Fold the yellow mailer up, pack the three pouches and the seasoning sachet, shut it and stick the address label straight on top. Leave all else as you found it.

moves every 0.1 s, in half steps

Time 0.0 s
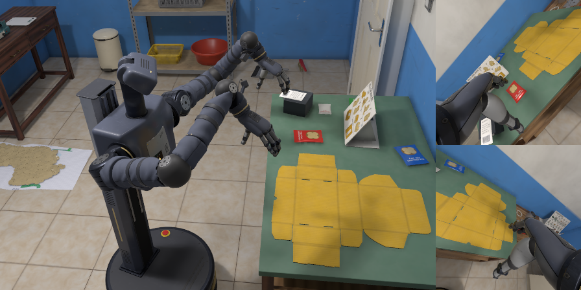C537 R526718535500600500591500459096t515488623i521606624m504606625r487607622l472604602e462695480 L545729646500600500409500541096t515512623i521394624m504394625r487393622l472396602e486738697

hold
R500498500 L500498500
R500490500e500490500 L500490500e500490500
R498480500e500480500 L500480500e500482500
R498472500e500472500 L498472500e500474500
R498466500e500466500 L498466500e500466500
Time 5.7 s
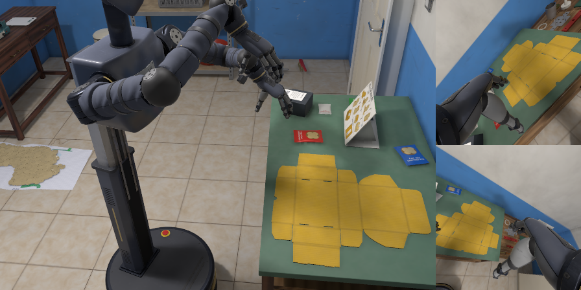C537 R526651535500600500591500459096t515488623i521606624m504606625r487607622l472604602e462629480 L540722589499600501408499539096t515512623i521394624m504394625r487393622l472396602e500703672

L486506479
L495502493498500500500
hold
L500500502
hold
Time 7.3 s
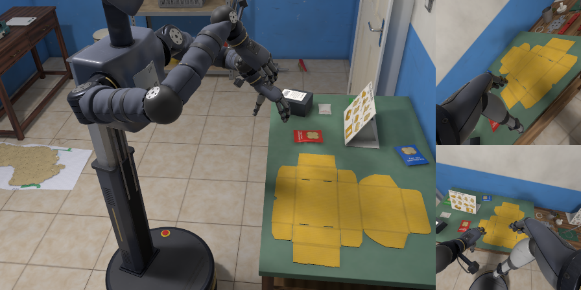C537 R523658555493586550591526468096t515488623i521606624m504606625r487607622l472604602e463639474 L538723587500600500409500540096t515512623i521394624m504394625r487393622l472396602e501704671

R474496566570506519500e495546474
R470482563577508524500e494556472
R470470557581510531500e493560474
R470456547586512538500e487558473
R473444533591514545500e485560474
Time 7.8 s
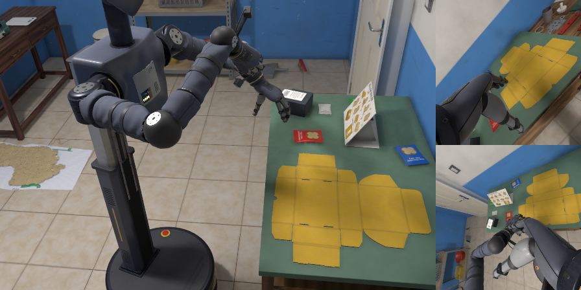C537 R515650573484529594577563494096t515488623i521606624m504606625r487607622l472604602e461653467 L538723586500600500409500540096t515512623i521394624m504394625r487393622l472396602e501704671

R479434514593514552500e481566474
R487428493594514560500e479570475
R496426473597514565500e471568473
R508430451597514571500e470568477
R521440429599514576500e466566479
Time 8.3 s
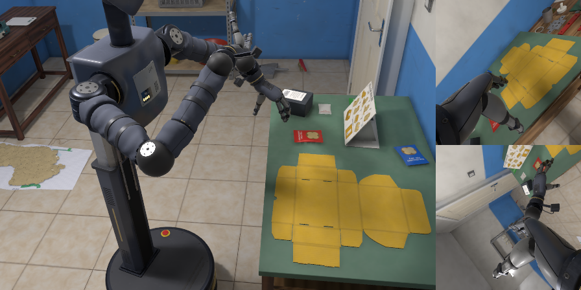C537 R514628569509441581537577552096t515488623i521606624m504606625r487607622l472604602e454670461 L538723586500600500409500540096t515512623i521394624m504394625r487393622l472396602e501704671

R531460408600512578500e461574482
R539480392600510580500
R543508382600510580500
R544534376600510580500
R542560376600510578500
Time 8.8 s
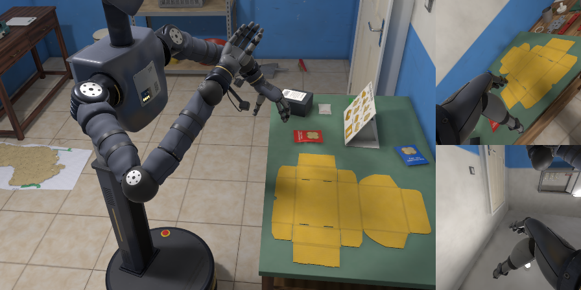C537 R526625537570429508505516599096t515488623i521606624m504606625r487607622l472604602e442687456 L538723586500600500409500540096t515512623i521394624m504394625r487393622l472396602e500704671

R535584381599512576500e449556491
R523606388595514573500e447546491
R509622398592518570500e446542493
R496634409588522567500e447538497
R482640421585524565500e447532497
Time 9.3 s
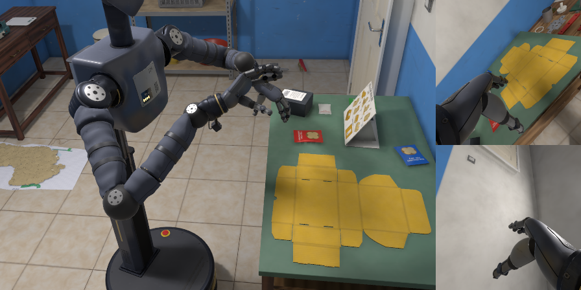C537 R532657506592505462534444576096t515488623i521606624m504606625r487607622l472604602e428699453 L538723586500600500409500540096t515512623i521394624m504394625r487393622l472396602e501704671

R468642430579528561500e449526498
R456638438573532560500e452522496
R447630442568534557500e456516497
R440620447562536554500e458510497
R435608450554538552500
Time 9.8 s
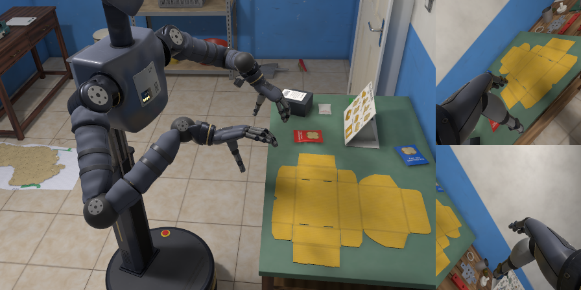C537 R519696489559574468581443516096t515488623i521606624m504606625r487607622l472604602e414705452 L538723586500600500409500540096t515512623i521394624m504394625r487393622l472396602e501704671

R434594456547538549500
R434578464542536543500
R439562471535532538500
R443550478528528534500
R448540483523524529500
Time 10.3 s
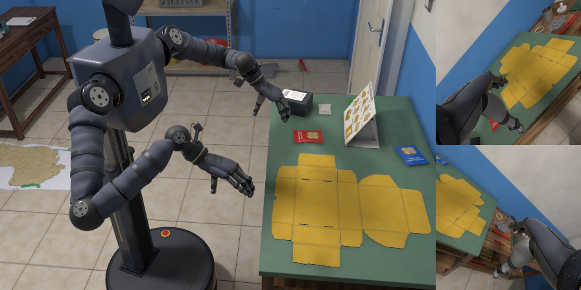C537 R500717481517598489594480473096t515488623i521606624m504606625r487607622l472604602e406705451 L538723586500600500409500540096t515512623i521394624m504394625r487393622l472396602e501704671

R456530487519520524500
R463522490514514519500
R472516496509510514500
R484508499506508509500
R492504498
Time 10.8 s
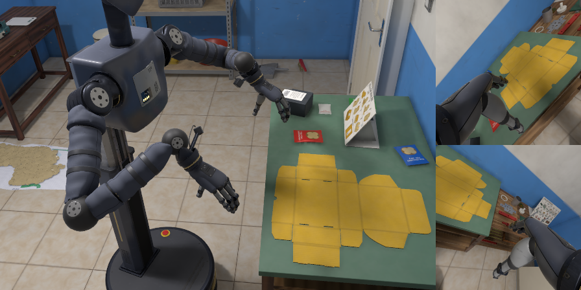C537 R490723479501600500591499459096t515488623i521606624m504606625r487607622l472604602e402704451 L538723586500600500409500540096t515512623i521394624m504394625r487393622l472396602e501704671

hold
hold
hold
B500500496
B500500484
B500500474
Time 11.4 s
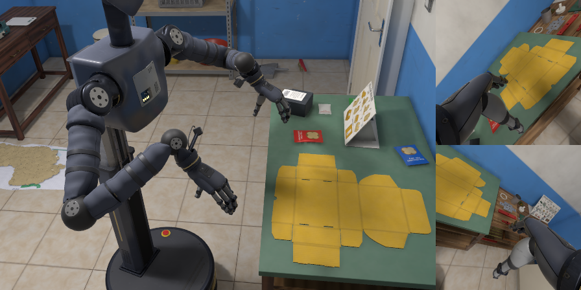C537 R488723478500600500591500458096t515488623i521606624m504606625r487607622l472604602e400704451 L538723584500600500409500542096t515512623i521394624m504394625r487393622l472396602e502704669

R498500498 L499500496 B500500475
B501500487
L500500502 B509500497
B522500501
B536500501
